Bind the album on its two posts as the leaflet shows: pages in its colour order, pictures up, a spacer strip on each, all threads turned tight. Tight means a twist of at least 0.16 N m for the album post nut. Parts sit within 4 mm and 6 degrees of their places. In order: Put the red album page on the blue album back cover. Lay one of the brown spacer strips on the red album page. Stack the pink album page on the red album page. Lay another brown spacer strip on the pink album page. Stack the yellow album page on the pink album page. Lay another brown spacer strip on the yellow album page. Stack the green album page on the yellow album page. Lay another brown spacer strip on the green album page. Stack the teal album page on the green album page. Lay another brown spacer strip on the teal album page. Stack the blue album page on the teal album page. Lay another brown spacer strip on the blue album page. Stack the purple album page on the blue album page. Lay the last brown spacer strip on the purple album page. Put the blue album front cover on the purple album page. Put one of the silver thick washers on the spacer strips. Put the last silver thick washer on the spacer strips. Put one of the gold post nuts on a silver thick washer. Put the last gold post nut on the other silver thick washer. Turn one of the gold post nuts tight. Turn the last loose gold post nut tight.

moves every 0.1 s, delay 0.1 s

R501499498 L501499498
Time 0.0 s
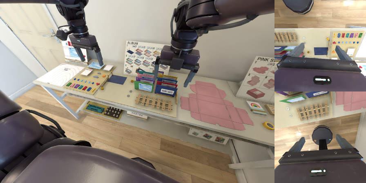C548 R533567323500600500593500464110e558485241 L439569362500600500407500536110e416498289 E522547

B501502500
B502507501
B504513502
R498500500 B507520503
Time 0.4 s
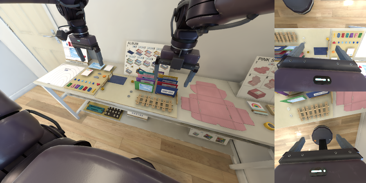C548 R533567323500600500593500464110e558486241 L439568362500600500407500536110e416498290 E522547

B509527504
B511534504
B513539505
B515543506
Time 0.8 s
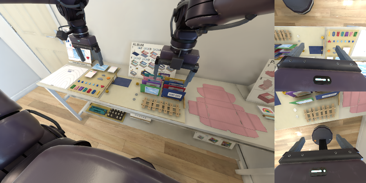C548 R533567323500600500593500464110e558486242 L439568362500600500407500536110e416498290 E522547

B516547507
L500499499 B517551507
B518554507
B518557507
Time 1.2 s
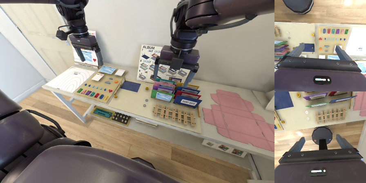C548 R533567323500600500593500464110e558486242 L439568362500600500407500536110e416498290 E522547

B519559508
B519559508
B520559508
B519558508
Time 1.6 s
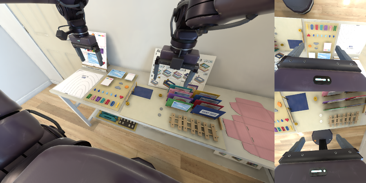C548 R533567323500600500593500464110e561485239 L439569362500600500407500536110e419498287 E522547

B519557507
B518554507
B517551507
B515547507
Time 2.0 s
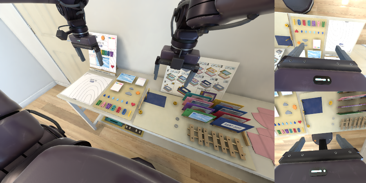C548 R533567323500600500593500464110e559485241 L439569362500600500407500536110e416498289 E522547

B514542506
B513537505
B511532504
B508526503
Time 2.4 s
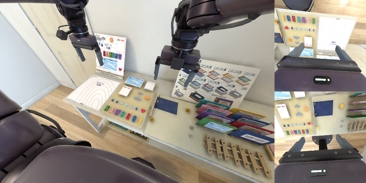C548 R533567323500600500593500464110e559485240 L439568362500600500407500536110e417498289 E522547

B506519502
B504513502
hold
hold
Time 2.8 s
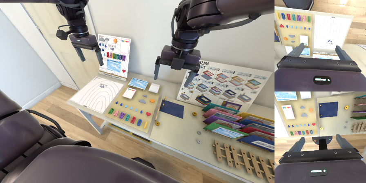C548 R534567323500600500593500464110e559485240 L439568362500600500407500536110e417498289 E522547

hold
hold
hold
hold
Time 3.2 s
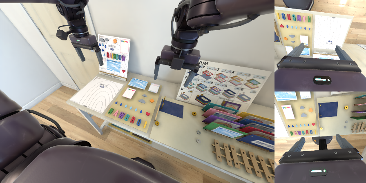C548 R533567323500600500593500464110e558485241 L439568362500600500407500536110e416498290 E522547

hold
hold
hold
R501499498 L501498498
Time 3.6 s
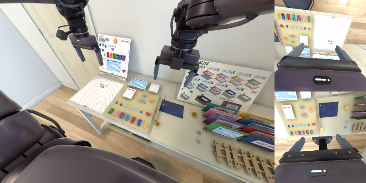C548 R533567323500600500593500464110e558485241 L439569362500600500407500536110e416498289 E522547

R500495499e499497503 L500495499e502496503
R500489499e499490503 L500489499e502490503
R500483498e499484503 L500482498e502483503
R501478498e498481502 L501477498e503480502
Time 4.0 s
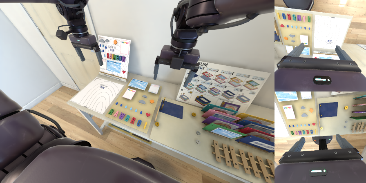C548 R533567323500600500593500464110e558485241 L439568362500600500407500536110e416498289 E522547

R501474498e498480501 L501474498e505478502
R501475498e498480502 L501475498e504479502
R501478499e499481503 L501478498e502480503
R500479499e499481504 L500480498e502480503
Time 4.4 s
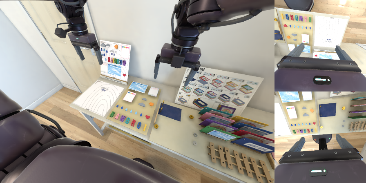C548 R533565323500600500593500464110e558485241 L439567362500600500407500536110e417497289 E522547

R500480499e499481503 L500480499e502480503
R501480498e499481503 L501479498e502480503
R501480498e499481503 L501479498e502481503
R501480498e499481503 L501480498e502481503
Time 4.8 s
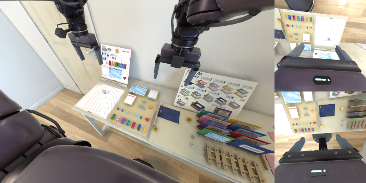C548 R533565323500600500593500464110e558485240 L439567362500600500407500536110e417497289 E522547

R501479498e499481503 L501480498e502480503
R500479498e499481503 L500479498e502480503
R500480499e499481504 L500479498e502480503
R501481498e499481504 L501481498e501481503
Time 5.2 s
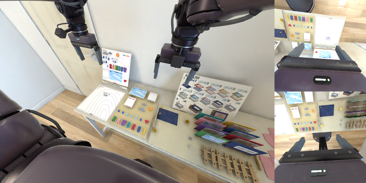C548 R533565323500600500593500464110e558485240 L439567362500600500407500536110e417497289 E522547

R501485498e500482505 L501484498e499482504
R501491498e500488505 L501490498e499488504
hold
hold
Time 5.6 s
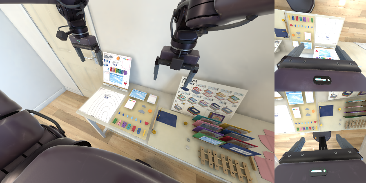C548 R533567323500600500593500464110e558486241 L439569362500600500407500536110e416498289 E522547

hold
hold
hold
L500498498 E495501
E475505
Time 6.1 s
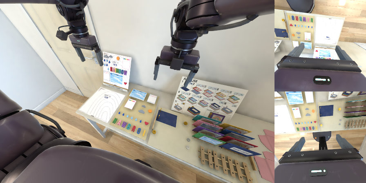C548 R533567323500600500593500464110e558485241 L438569362500600500407500536110e416498289 E521547

E444511
E411518
E384523
E370526
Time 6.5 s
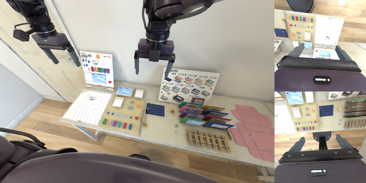C552 R502566329500600500600500496110e552484260 L400567336500600500400500504110e402497259 E503551

E370526
E387522
E416517
hold
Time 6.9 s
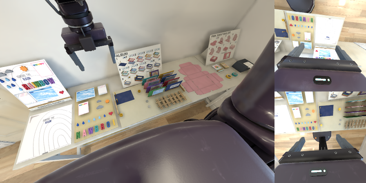C557 R454564319500600500589500545110e532483283 L362566274500600500411500455110e401495209 E474557

hold
hold
hold
hold
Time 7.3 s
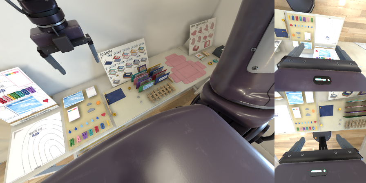C558 R448564315500600500585500552110e528482285 L359565264500600500415500448110e403495202 E469558

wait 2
R505501502500504500460
R509504505500510500460
R516510511500518500460 L502499500
R523515516500527501500
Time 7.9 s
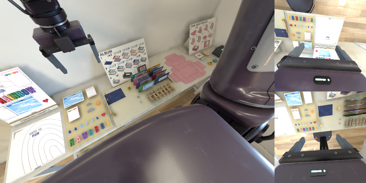C558 R450565317500600500591500542103e530482288 L359565264500600500415500448110e403495202 E469558

R530519521501536501460e518508531
R535522524501542501460e523516546
R538524525500545501466e526524554
R538524526500545500500e527533555
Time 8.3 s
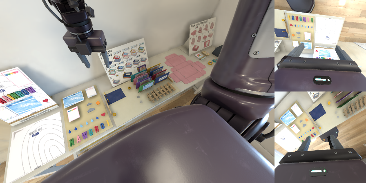C558 R463575327499600501599501487063e541489306 L359565264500600500415500448110e403495202 E469558

R538524527501545500500e526533545
R538524526501546500500
R537524525500546501500
R537524525500546501500
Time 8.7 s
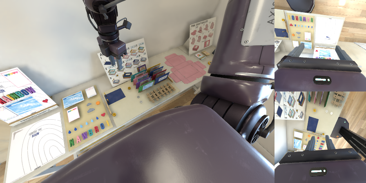C558 R479586338499600501567502426036e554501320 L359565264500600500415500448110e403495201 E469558

R537524525500546501500
R537525526500545501500
R537525527500545501500e523520508
R537524526501546501500e523519505
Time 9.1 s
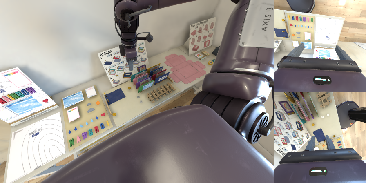C558 R492595349498600502512502401036e564509325 L359565264500600500415500448110e403495201 E469558

R537524525501546501500e522521505
R537524525500546502500e521522504
R536524526500546502500
R536524526500546502500
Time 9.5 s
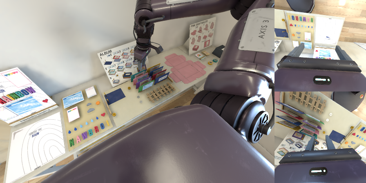C558 R508606361498600503444501417036e575518326 L359565264500600500415500448110e403495201 E469558

R536524526500545502500e518527503
R537524526500545502500e516527502
R537524525500546502500e512522501
R535524525500546502500e510522501
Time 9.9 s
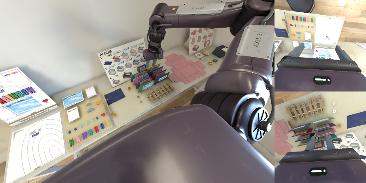C558 R526619374497600504402498481036e585532327 L359565264500600500415500448110e402495201 E469558

R535524525500545502500e508521501
R536524525500545502500
R536523526500545503500
R534524525500544503500e499517504
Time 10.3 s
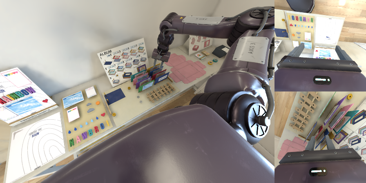C558 R539629385497600505409495541036e588539327 L359565264500600500415500448110e402495201 E469558

R529525520500537502500e497517505
R522525514500528501500e494515506
R512523507500515501500e493514506
R503519502
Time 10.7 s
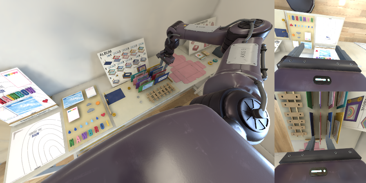C558 R552640394497600505446494584036e587546328 L359565264500600500415500448110e402495201 E469558

R500510499501500500500
R499502498
hold
R500498498500500500500
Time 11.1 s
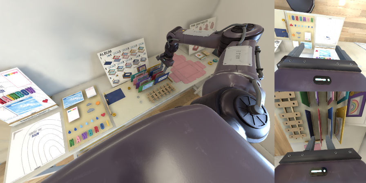C558 R553646395496600506449493586036e587548329 L359565264500600500415500448110e402495201 E469558

hold
R500499499 L499500498
L498500497501501500500
L496499495503502500500
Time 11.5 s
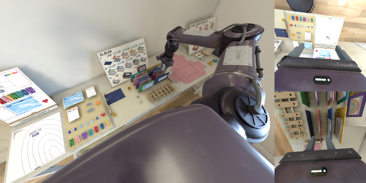C558 R553646395496600506449493586036e587548329 L359565264500600500414500449110e402495200 E469558

L493499492505503500500
L491500490506504500500
L489501490507505500500
L488502490509507500500
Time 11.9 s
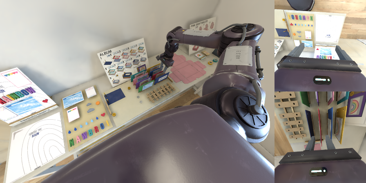C558 R553646395496600506449493586036e587548329 L355565261500600509411504454110e400498193 E469558

L488503491510508500500
L488505491511509501500
R500499499 L488507494513510502500
L489509497514512502500
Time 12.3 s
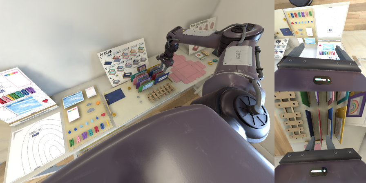C558 R553646395496600506449493586036e587548329 L350567258501597523406510466110e398503184 E469558

L491511501515513503500
L494513507517514504500
L497514514518516504500
L500515520518517505500
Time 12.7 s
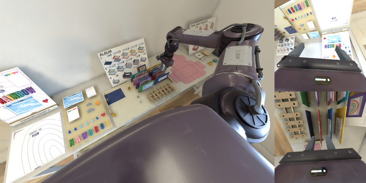C558 R553646395496600506449493586036e587548329 L346572260504589546401510489110e394517172 E469558

L505518526519517505500e485547492
L511521533519518505500e484551497
L517525539518519506500e484551506
L525529545517520506500e484549514
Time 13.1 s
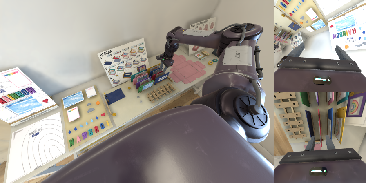C558 R553646395496600506449493586036e587548329 L350583276515571568403499522110e387542169 E469558

L534531551517521506500e485548521
L543531554516522507500e485543528
L551527555514523508500e487538536
L559522556514524509500e488531542
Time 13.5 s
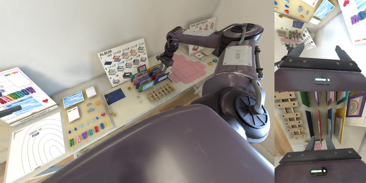C558 R553646395496600506449493586036e587548329 L365595297531558575414484548110e382557176 E469558

L566520554513525510500e491524545
L571514551513525511500e492518550
L573510547514525513500e495512550
L575508540514525514500e497504551
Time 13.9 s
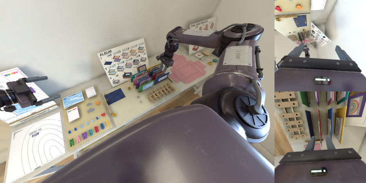C558 R553646395496600506449493586036e587548329 L398603324553550569447456572110e377568200 E469558

L575507533513524515500e500500551
L571506526513524516500e503496549
L567507520512523516500e505490547
L560508514512522516500e506484544
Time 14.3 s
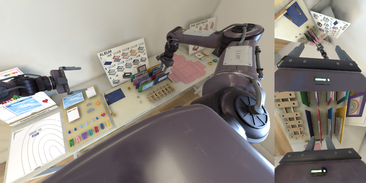C558 R553646395496600506449493586036e587548328 L426606336564551558484435575110e377568216 E469558

L554509508511521516500e508483541
L547510504511520516500e510483538
L540510502510518515500e512483532
L533511500509516514500e512483529
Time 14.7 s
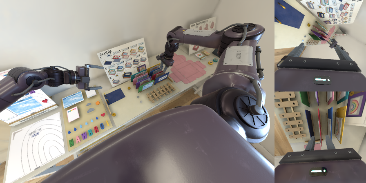C558 R553646394496600506449493586036e587548328 L451612341567559545527424559110e381559237 E469558

L526512498508514513500e511484525
L520510497507513512500e510485522
L515508496505511510500e511486518
L511507497504509508500e508488515
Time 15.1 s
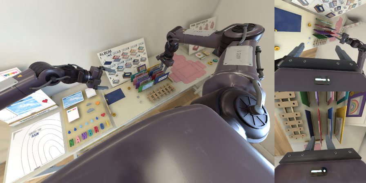C558 R553646394496600506449493586036e587548328 L460616341564567539550426545110e384553244 E469558

L507506497504507507500e509491512
L505504497503505505500e507494509
hold
L500501498500501501500
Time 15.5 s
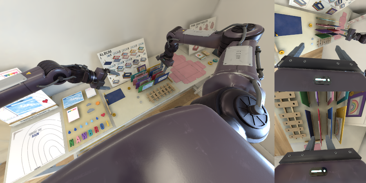C558 R553646394496600506449493586036e587548328 L463619340561571536560429536110e387549248 E469558

hold
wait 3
L500498498
L500498497
hold
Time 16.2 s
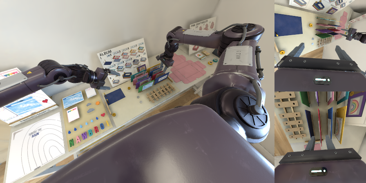C558 R553646394496600506449493586036e587548328 L463619340561571536561430536110e388548249 E469558

hold
L499499498
hold
L500504498
R499499498 L500513498501500500500
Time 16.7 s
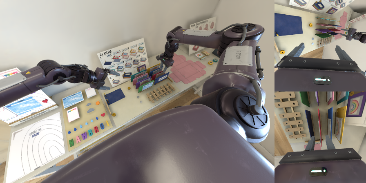C558 R553646394496600506449493586036e587548328 L463619340561571536561429536110e387548248 E469558

L500520498
R498499498 L499522498
L499517499
L500508499
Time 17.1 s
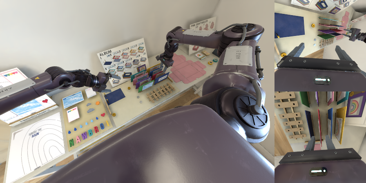C558 R552646394496600506449493586036e587548328 L463627339561571536561429536110e388552249 E469558

L500501498
hold
hold
hold
